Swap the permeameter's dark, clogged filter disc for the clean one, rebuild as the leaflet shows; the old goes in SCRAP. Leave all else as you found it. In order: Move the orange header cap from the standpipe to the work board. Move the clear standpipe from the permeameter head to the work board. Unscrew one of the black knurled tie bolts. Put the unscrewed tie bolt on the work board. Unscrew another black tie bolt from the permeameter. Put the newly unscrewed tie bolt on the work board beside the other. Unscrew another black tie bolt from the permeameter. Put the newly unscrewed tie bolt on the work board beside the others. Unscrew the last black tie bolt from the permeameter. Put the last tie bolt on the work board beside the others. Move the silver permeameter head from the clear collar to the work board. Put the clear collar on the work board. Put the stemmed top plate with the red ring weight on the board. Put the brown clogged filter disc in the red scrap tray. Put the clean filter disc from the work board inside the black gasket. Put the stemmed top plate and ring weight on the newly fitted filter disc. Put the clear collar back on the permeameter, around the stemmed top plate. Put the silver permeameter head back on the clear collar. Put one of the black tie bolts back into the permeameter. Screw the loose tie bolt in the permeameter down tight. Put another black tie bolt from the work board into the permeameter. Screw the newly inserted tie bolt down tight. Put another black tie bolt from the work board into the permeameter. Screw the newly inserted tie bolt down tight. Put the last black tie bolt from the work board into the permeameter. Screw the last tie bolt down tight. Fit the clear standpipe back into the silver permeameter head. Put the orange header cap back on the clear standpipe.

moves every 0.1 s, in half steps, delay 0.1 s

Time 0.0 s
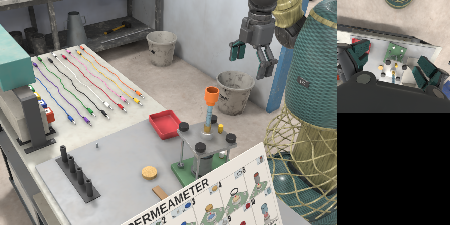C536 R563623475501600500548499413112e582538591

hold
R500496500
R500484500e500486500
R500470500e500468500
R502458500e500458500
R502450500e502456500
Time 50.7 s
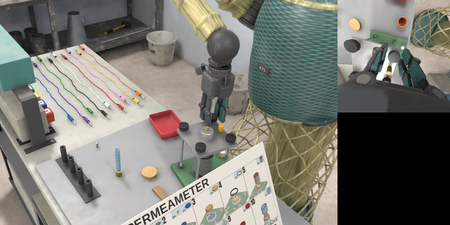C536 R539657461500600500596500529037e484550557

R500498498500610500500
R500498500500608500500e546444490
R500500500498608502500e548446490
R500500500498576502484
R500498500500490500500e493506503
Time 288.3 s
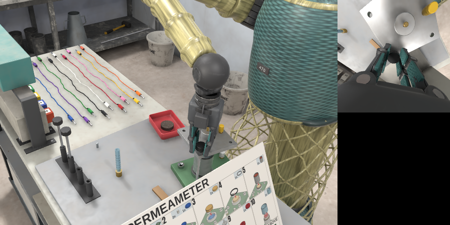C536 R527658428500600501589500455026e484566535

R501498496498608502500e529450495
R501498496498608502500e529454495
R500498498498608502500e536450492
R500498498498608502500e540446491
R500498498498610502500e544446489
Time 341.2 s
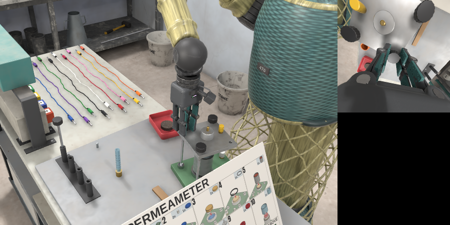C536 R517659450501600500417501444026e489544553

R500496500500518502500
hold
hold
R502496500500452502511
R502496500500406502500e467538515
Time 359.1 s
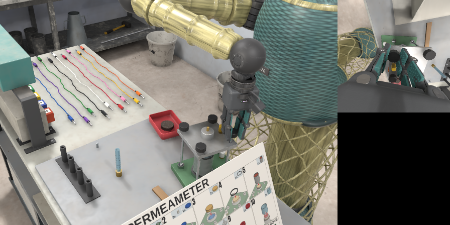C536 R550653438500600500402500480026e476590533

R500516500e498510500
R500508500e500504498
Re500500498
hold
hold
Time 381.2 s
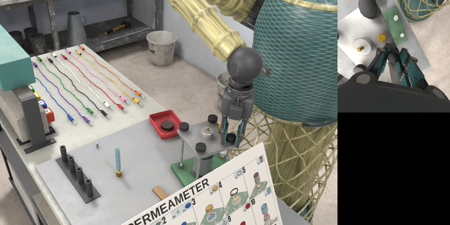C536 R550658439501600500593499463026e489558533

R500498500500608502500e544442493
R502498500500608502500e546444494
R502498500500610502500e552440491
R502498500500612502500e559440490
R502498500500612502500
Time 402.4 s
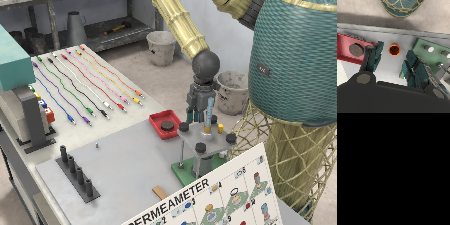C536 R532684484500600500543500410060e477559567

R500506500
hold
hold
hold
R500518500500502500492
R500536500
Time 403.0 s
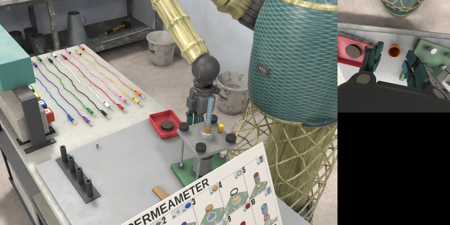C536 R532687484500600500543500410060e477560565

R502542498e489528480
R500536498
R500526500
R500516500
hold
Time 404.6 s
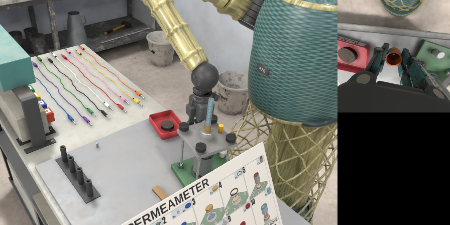C536 R532692483500600500543500410034e476563563

R500396498e522446550
R500394498e521450552
R501392496e522454548
R499392494e523458543
R502394488e524462537
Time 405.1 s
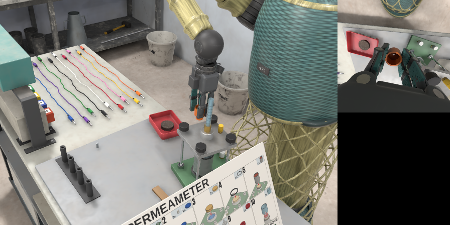C536 R532664483500600500543500410034e482549577

R503396484e525464529
R502396478e525466519
R501398470e523468506
R500404455e524470488
R502410441e523472472
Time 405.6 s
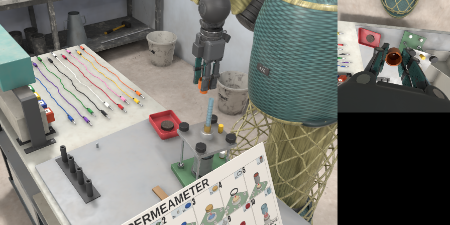C536 R533635478500600500543500410034e489539584

R503426425e521478447
R503444411500502500500e521482428
R503464403e520490418
R502480405e518498418
R502498421e512504429
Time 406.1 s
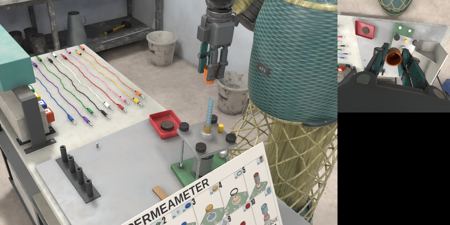C536 R533616458500600501542501409034e495534569

R502514443e505508446
R501522470
R500524490
R500514500
hold
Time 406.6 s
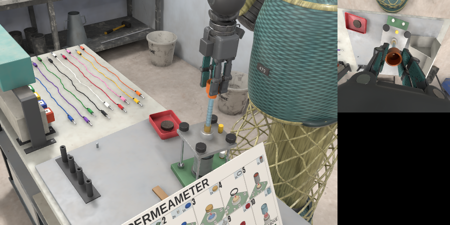C536 R533619445500600500542500409034e496535556

R500502500
hold
hold
hold
hold
R500504498
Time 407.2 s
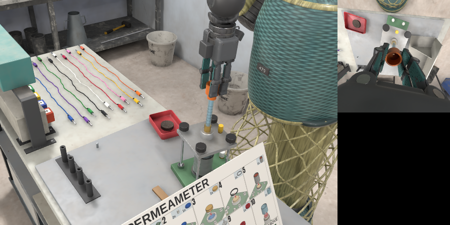C536 R533620445500600500542500409034e496535556

R500510498
R500510498
R502510500
R502510500
R500510500
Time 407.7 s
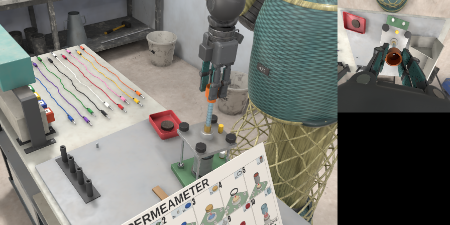C536 R533623445500600500542500409034e496536555

R500512500
hold
R502506500
Re494508499
hold
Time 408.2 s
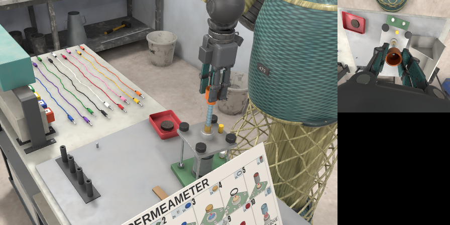C536 R533624445500600500542500409034e496536555

hold
R500510500
R500516500
R500514498
hold
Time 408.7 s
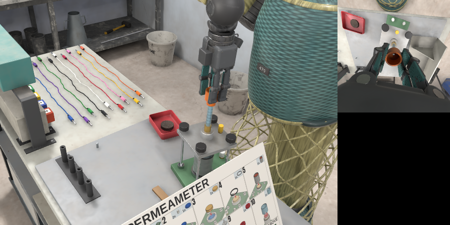C536 R533625445500600500542500409034e495537555

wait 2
R500504500
R500500500
hold
R500498500500500500517
hold
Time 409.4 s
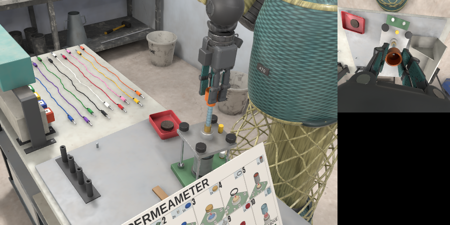C536 R533625444500600500542500409034e495537555

hold
R502500500
hold
hold
hold
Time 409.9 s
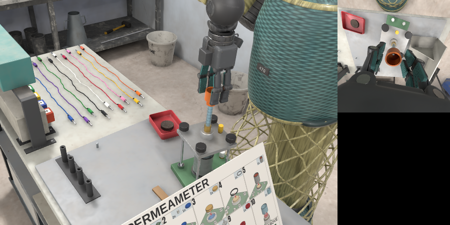C536 R533625445500600500542500409051e495537555

R500480500
R500460500e505492509
R504442503e508488514
R507434507e513480518
R519436520e516474525
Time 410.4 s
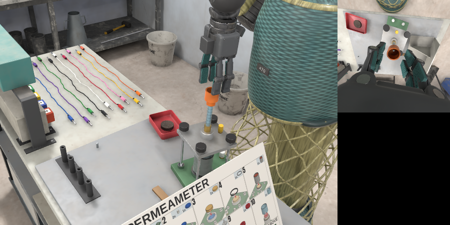C536 R534616445500600500542500409051e497535557

R533448532500500500524e515474531
R538462537e513478531
R535472534
R528482527
R519488518
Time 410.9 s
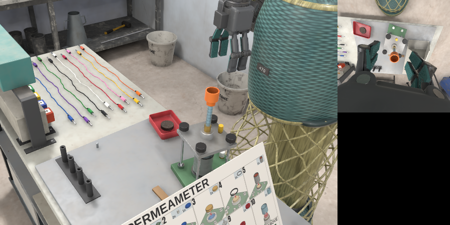C536 R542604453500600500542500409075e501528565

R510494510
hold
hold
hold
hold
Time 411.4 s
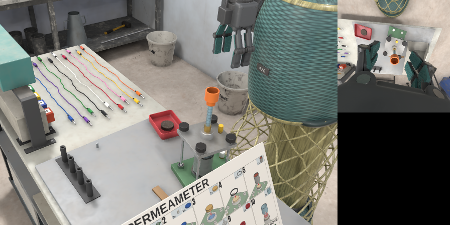C536 R544603455500600500542500409075e502526567

hold
hold
hold
hold
hold
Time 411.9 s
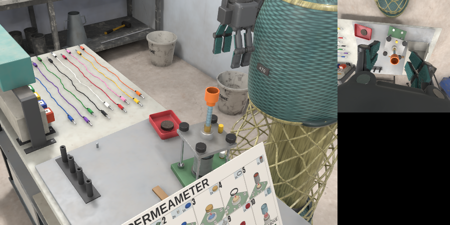C536 R544603455500600500542500409075e502527567

hold
hold
hold
hold
hold
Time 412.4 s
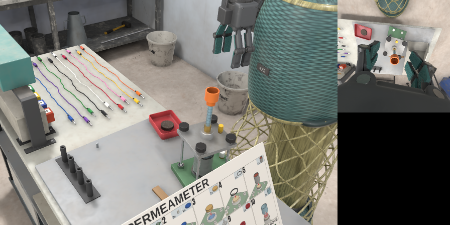C536 R544603455500600500542500409075e502527567

done
